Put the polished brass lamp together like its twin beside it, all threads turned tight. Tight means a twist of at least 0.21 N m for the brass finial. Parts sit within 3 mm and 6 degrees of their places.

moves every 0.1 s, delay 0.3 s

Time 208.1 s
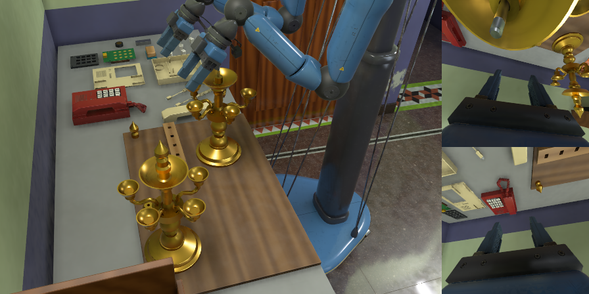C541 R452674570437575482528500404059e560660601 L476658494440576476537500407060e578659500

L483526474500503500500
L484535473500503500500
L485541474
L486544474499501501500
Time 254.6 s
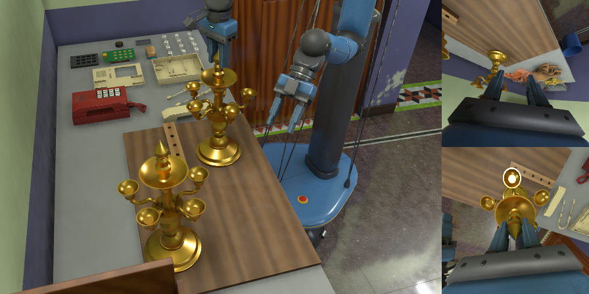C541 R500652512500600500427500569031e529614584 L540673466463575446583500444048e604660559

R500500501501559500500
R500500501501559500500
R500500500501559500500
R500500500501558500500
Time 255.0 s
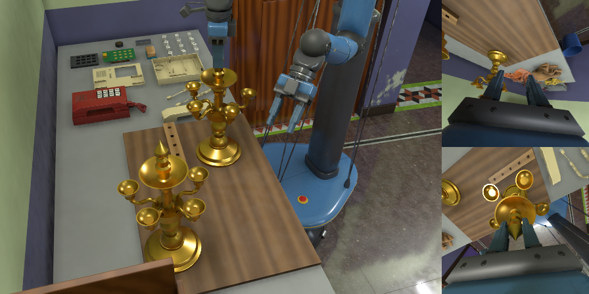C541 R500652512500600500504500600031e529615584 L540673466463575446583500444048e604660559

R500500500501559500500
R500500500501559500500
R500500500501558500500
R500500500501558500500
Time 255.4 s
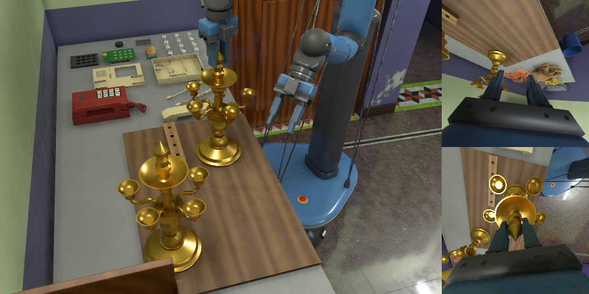C541 R500652512500600500586500551031e529615584 L540673466463575446583500444048e604660559

R500500500501559500500
R500500500500559500500
R500500500500559501500
R500500500500559501500
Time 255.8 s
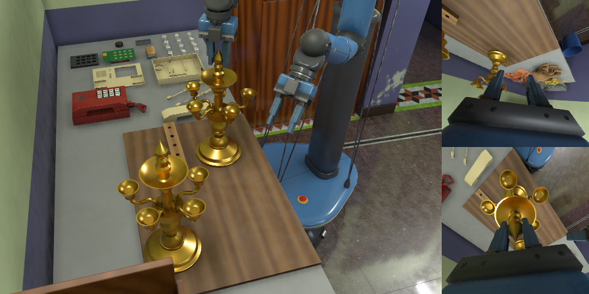C541 R501652512500600500597500476031e529614584 L540673466463575446583500444048e604660559

R500500500501558501500
R500500500501558501500
R500500501501559501500
R500500501501559501500
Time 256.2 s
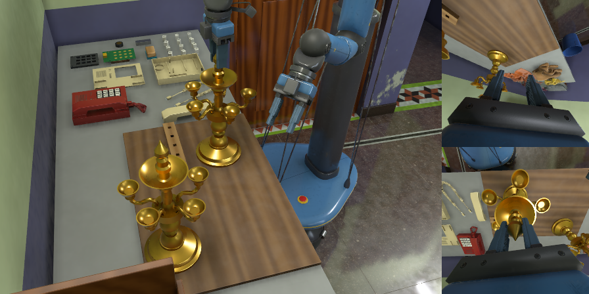C541 R501652512501600500542500409031e529615584 L540673466463575446583500444048e604660559

R500500501501559500500
R500500501501558500500
R500500500501559500500
R500500500501559500500
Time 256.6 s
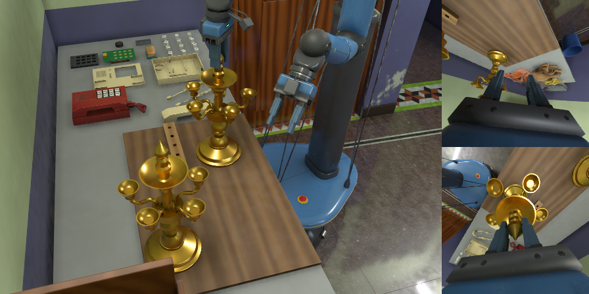C541 R501652512500600500457500410031e529615584 L540673466463575446583500444048e604660559

R500500500501557500500
R500500501501539500500
R500500501500516500500
hold
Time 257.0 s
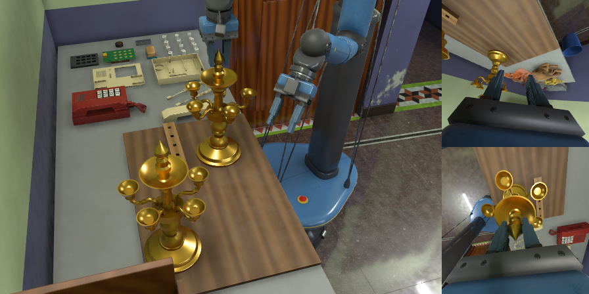C541 R500653512500600500401500487031e529615584 L540673466463575446583500444048e604660559

hold
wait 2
R500500500500500500511
hold
hold
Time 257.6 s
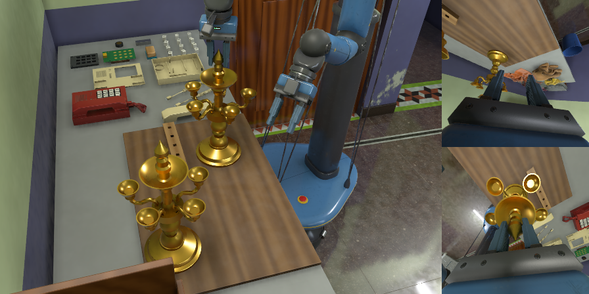C541 R500653512500600500401500511031e529615584 L540673466463575446583500444048e604660559

hold
R500500500500490500500
R500499500500468499500
R500499500500450499500
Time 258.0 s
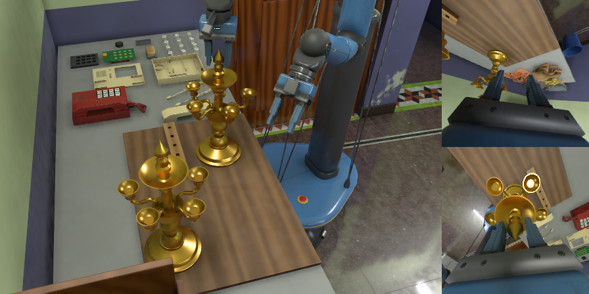C541 R500653512500600500401500511042e529614584 L540673466463575446583500444048e604660559

R500499500500444500500
R500500501499443500500
R500500501499442499500
R500500500500442499500
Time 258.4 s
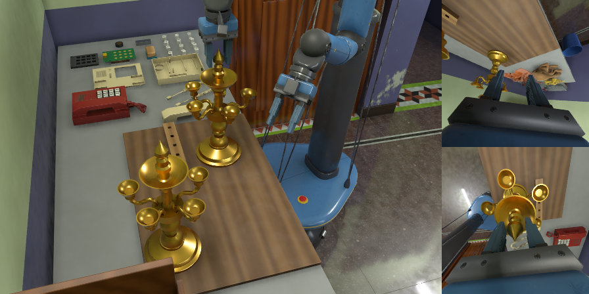C541 R500653512500600501405501469042e529614584 L540673466463575446583500444048e604660559

R500499500500442500500
R501499500500442500500
R501500500500443500500
R500500500500442500500
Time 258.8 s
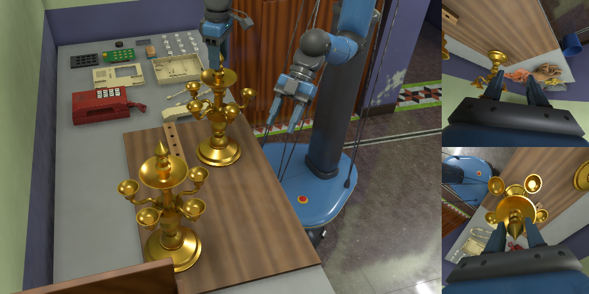C541 R500653512500600500473501404042e529614584 L540673466463575446583500444048e604660559

R500500500500442499500
R500500500500442499500
R500499501500442500500
R500499501500443500500
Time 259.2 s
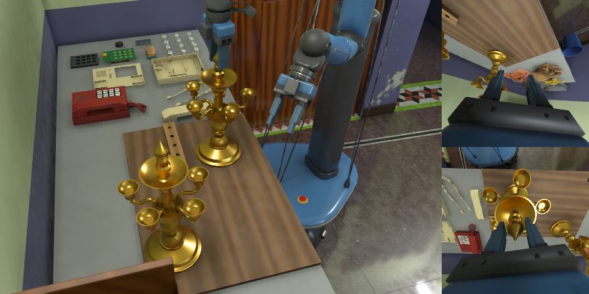C541 R500653512500600501556500417042e529615584 L540673466463575446583500444048e604660559

R500500500500443499500
R500500500500442499500
R500500500499442500500
R500499500499442500500
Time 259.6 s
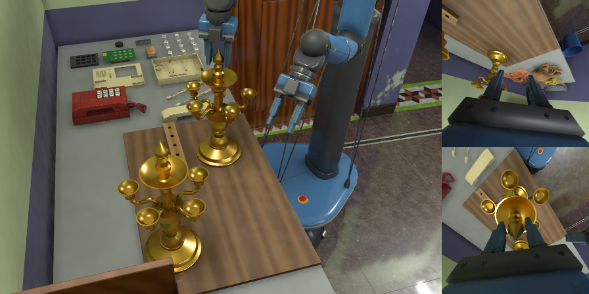C541 R500653512500600501598500479042e529614584 L540673466463575446583500444048e604660559

R501500500500442500500
R501500500500443500500
R500500500500443499500
R500499501500442499500
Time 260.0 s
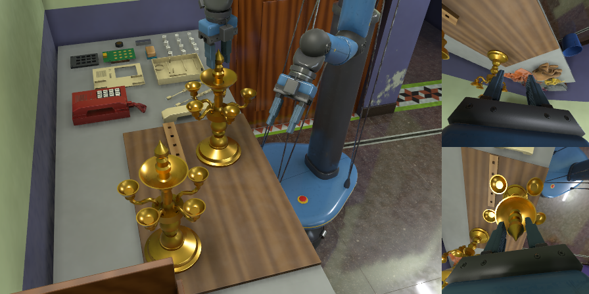C541 R500653512500600500572500570042e529615584 L540673466463575446583500444048e604660559

R500499501500442500500
R500500500499442500500
R500500500499442500500
R500500500500452500460
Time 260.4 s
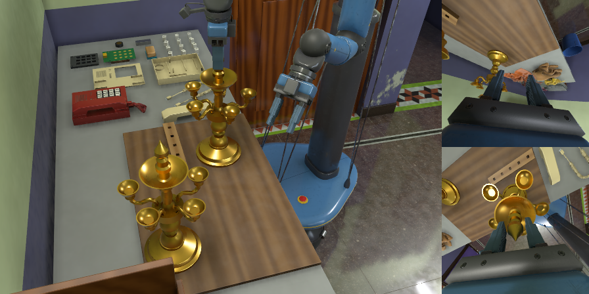C541 R500653512500600501493499600042e529614584 L540673466463575446583500444048e604660559

R500500500500474500500
R500499500500492500500
hold
hold
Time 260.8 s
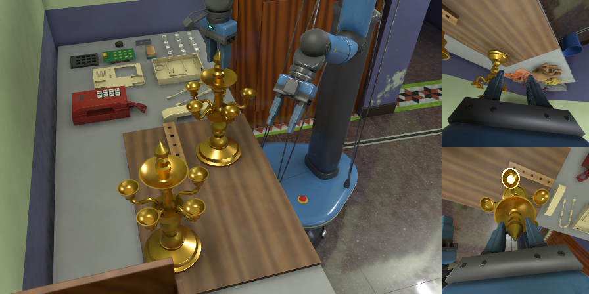C541 R500653512500600500430500571042e529615584 L540673466463575446583500444048e604660559

hold
hold
hold
R500500501500509500500
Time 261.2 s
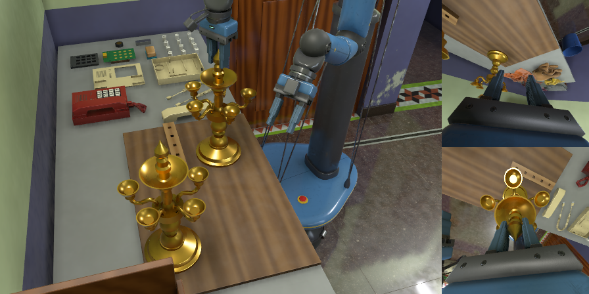C541 R500653512500600500425500566031e529614584 L540673466463575446583500444048e604660559

R500500501500531500500
R500500501500550500500
R500500501500557500500
R500500501501558500500
R500500500501558500500
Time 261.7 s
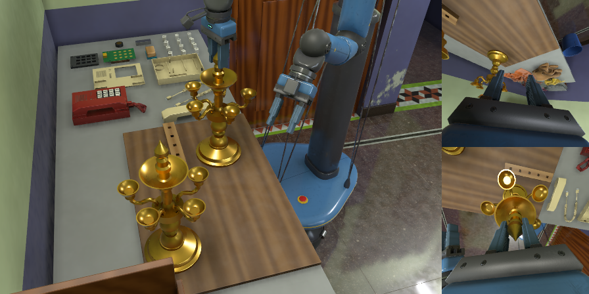C541 R500653512500600500440500580031e529615584 L540673466463575446583500444048e604660559

R500500500501558501500
R500500500501558501500
R500500500501558500500
R500500500501557500500
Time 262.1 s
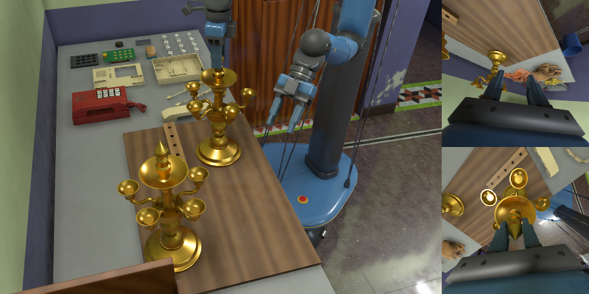C541 R500653512501600500533500594031e529615584 L540673466463575446583500444048e604660559

R500500500501557500500
R500500500500558500500
R500500500500558500500
R500500500500558500500
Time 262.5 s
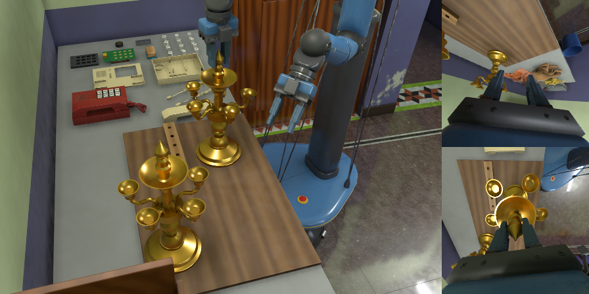C541 R500653512500600500593500536031e529615584 L540673466463575446583500444048e604660559

R500499500500558501500
R500499500500558501500
R499499500501558501500
R499499500501558501500
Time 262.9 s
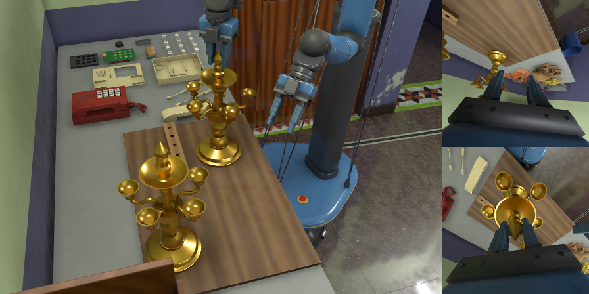C541 R501653512500600500592500461031e529615584 L540673466463575446583500444048e604660559

R499499500501558501500
R499499500501558501500
R499499500501559501500
R499499501501559501500
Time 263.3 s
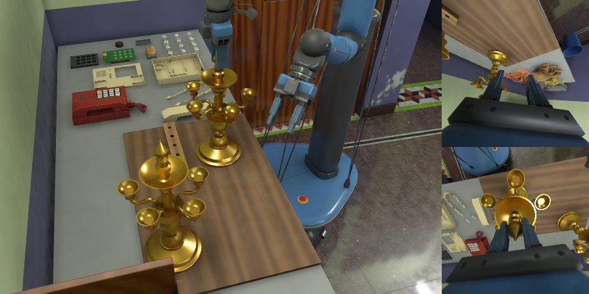C541 R501653512501600500520500402031e529615584 L540673466463575446583500444048e604660559

R500499501501559500500
R501499500500560500500
R500499500500559501500
R500499500500559501500
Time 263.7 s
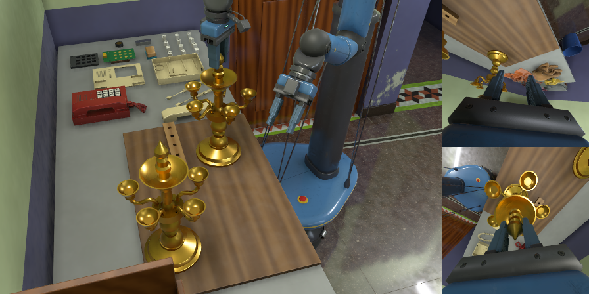C541 R500653512500600501447501415032e529615584 L540673466463575446583500444048e604660559

R500500499500550501500
R500500500500528500500
R500500500500510500500
R500500501
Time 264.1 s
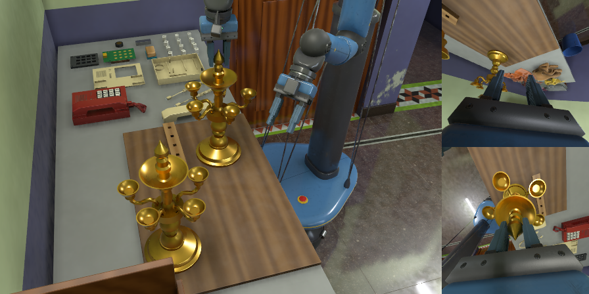C541 R500653512500600500400500495032e529615584 L540673466463575446583500444048e604660559

hold
R500500501500501500516
hold
hold
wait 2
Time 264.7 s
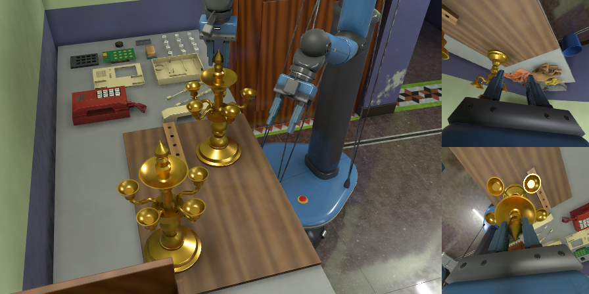C541 R500653512500600500400500510031e529614584 L540673466463575446583500444048e604660559

R500499500
hold
hold
hold
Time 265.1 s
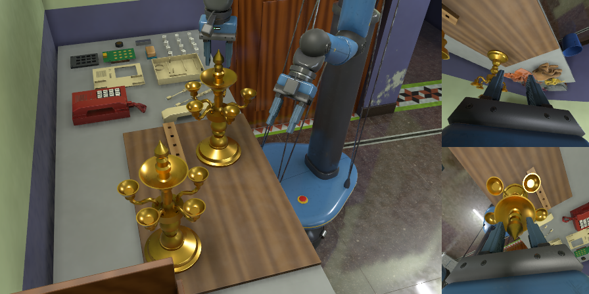C541 R500653512500600501401500511047e529615584 L540673466463575446583500444048e604660559

hold
R499499490495500500500
R498497479489500501500
R497495474486500502500
R497494475485500503500
R499492486486500503500
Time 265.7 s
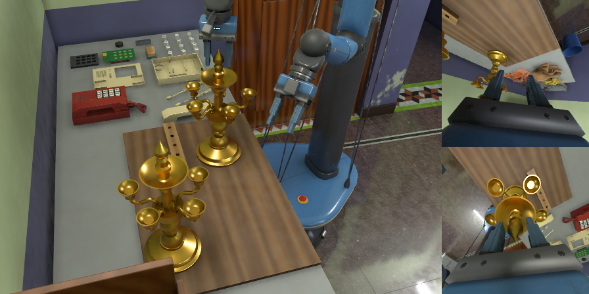C541 R500653510500600498401500511047e529614584 L540673466463575446583500444048e604660559

R501490501488499504500
R503486515488499506500
R505482526487499508500
R507479534485499508500
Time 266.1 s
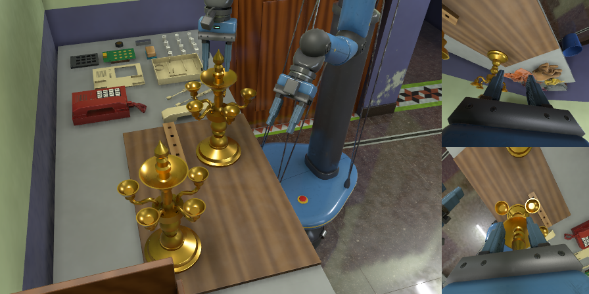C541 R499650501497597477401499511047e529617585 L540673466463575446583500444048e604660559

R509477538484500509500
R512478541483501509500
R515478544481501509500
R515479544481501508500
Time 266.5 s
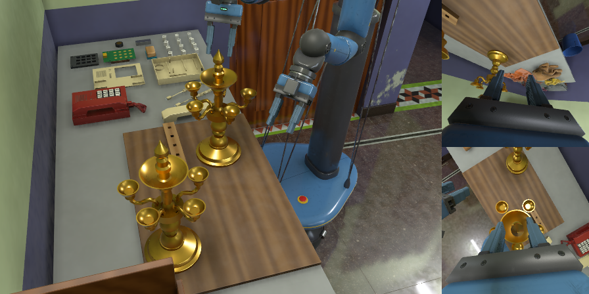C541 R501644509488591460401492510047e534634598 L540673466463575446583500444048e604660559

R515479543482502507500
R513483536485502505500
R510488525490501503500
R506494514494501502500
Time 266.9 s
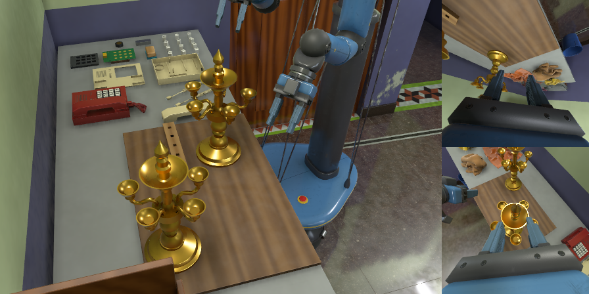C541 R507632529476572435403481515047e542650617 L540673466463575446583500444048e604660559

hold
hold
R500499499
hold
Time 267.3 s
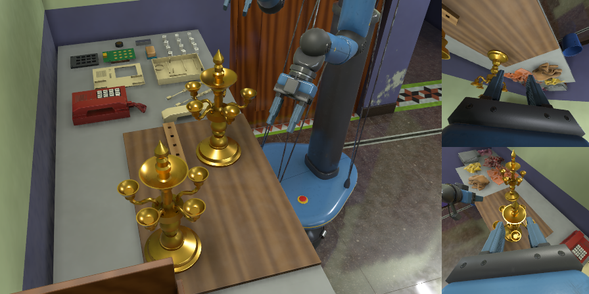C541 R512627541470558424405479521047e547656631 L540673467463575446583500444048e604660559

hold
hold
hold
hold
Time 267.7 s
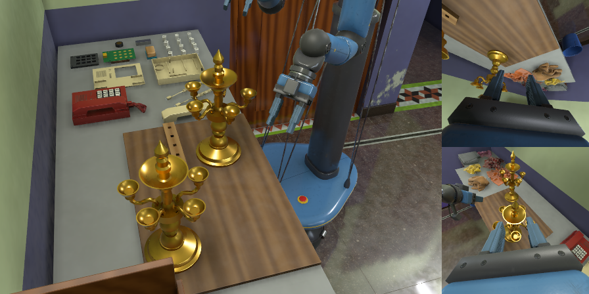C541 R512627541470558424405479521047e547656631 L540673466463575446583500444048e604660559

hold
hold
hold
hold
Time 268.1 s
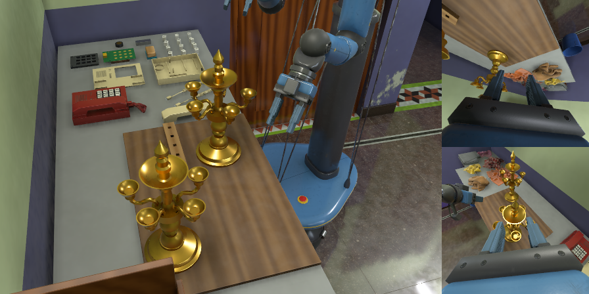C541 R512627541470558424405479521047e547656631 L540673466463575446583500444048e604660559

hold
R500500500
hold
hold
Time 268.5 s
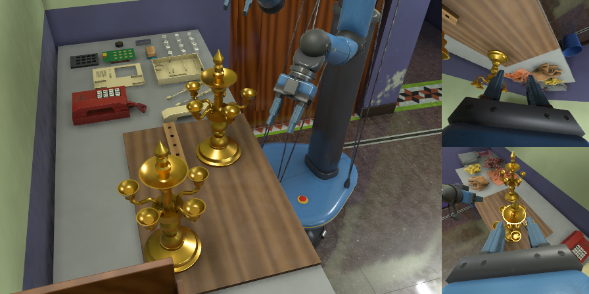C541 R512627541470558424405479521047e547656631 L540673466463575446583500444048e604660559

done
